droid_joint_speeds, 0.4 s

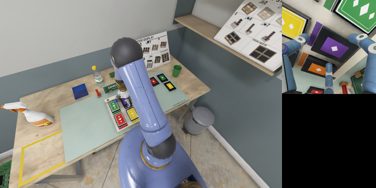R joints -5 35 -6 117 6 28 -6, 469 -1 61, 1 -1 -100, 100 0 1, 89, tips 0 -53 147, 46 26 146, -46 26 146. Torso joints 545. Base. Camera 5 116 780, 52 -28 -81, -47 -88 0

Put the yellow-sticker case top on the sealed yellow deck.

[0.23, -0.01, 0.02, 0.02, -0.02, -0.01, -0.20, 0.35, 0.000, -0.004, 0.000, 0.003, 0.001, 0.000, -0.003, 0.000, 0.000, 0.000, 0.000, 0.000, 0.000]
